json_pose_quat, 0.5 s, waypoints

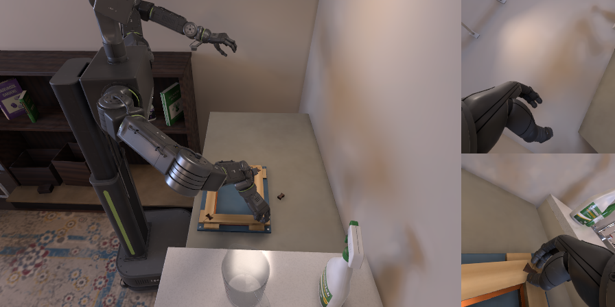R 525 -333 33, 1 -1 -100, 64 -77 2, 16, tips 12 23 104, 20 52 105, 6 52 105, -9 36 47, -18 35 43. L 484 367 379, 63 0 -78, -68 47 -56, 45, tips 12 -10 104, 20 -68 105, 5 -68 105, -9 -33 56, -18 -33 50. Base. Camera 363 -919 881, 7 74 -66, 99 -10 -1
{"right": {"position": [0.525, -0.333, 0.033], "rotation": [0.009, 0.941, 0.338, 0.004], "gripper": 0.016, "thumb": [0.012, 0.023, 0.104], "index": [0.020, 0.052, 0.105], "middle": [0.006, 0.052, 0.105], "ring": [-0.009, 0.036, 0.047], "little": [-0.018, 0.035, 0.043]}, "left": {"position": [0.484, 0.367, 0.379], "rotation": [0.287, -0.483, 0.809, -0.173], "gripper": 0.045, "thumb": [0.012, -0.010, 0.104], "index": [0.020, -0.068, 0.105], "middle": [0.005, -0.068, 0.105], "ring": [-0.009, -0.033, 0.056], "little": [-0.018, -0.033, 0.050]}, "base": [0.000, 0.000, 0.000]}

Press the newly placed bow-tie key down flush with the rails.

{"right": {"position": [0.526, -0.334, 0.039], "gripper": 0.021, "thumb": [0.012, 0.022, 0.104], "index": [0.020, 0.056, 0.105], "middle": [0.006, 0.057, 0.105], "ring": [-0.009, 0.035, 0.053], "little": [-0.018, 0.033, 0.049]}, "left": {"position": [0.484, 0.368, 0.379], "rotation": [0.287, -0.484, 0.809, -0.173], "thumb": [0.012, -0.011, 0.104], "index": [0.020, -0.067, 0.105], "middle": [0.005, -0.069, 0.105]}, "base": [0.000, 0.000, -0.001]}
